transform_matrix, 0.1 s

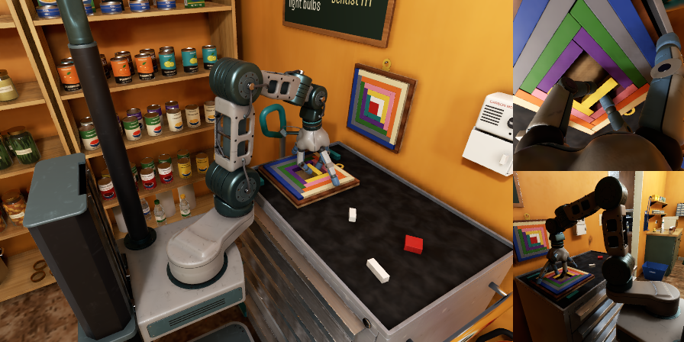R 527 165 993, 13 1 -99, 99 4 13, 15, tips 0 -17 158, 116 0 145, 0 17 158, -115 0 145. Base. Camera -34 -585 1567, 35 77 -54, 90 -43 -2
matrix: -0.045 0.991 0.127 0.527 0.999 0.044 0.009 0.165 0.003 0.127 -0.992 0.993; gripper: 0.015; thumb: 0.000 -0.017 0.158; index: 0.116 0.000 0.145; middle: 0.000 0.017 0.158; ring: -0.115 0.000 0.145
base: 0.000 0.000 0.000

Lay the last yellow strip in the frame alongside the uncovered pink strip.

matrix: -0.047 0.990 0.131 0.526 0.999 0.046 0.005 0.166 -0.001 0.131 -0.991 0.992; gripper: 0.000; thumb: 0.000 -0.014 0.157; middle: 0.000 0.012 0.156
